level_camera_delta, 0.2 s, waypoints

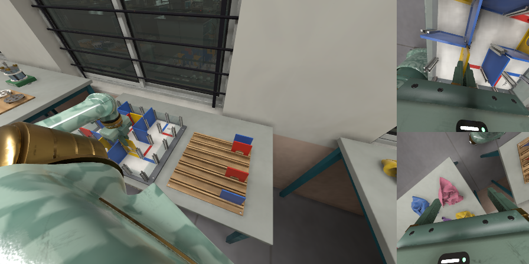R 529 132 -95, 0 100 0, -76 0 65, 110. L -326 485 377, 0 100 0, 35 0 94, 3. Base. Head 41 48. Camera 592, 0 74 67, 100 0 0

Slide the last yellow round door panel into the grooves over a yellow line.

R500500500 L499524499500500500497 B500500500
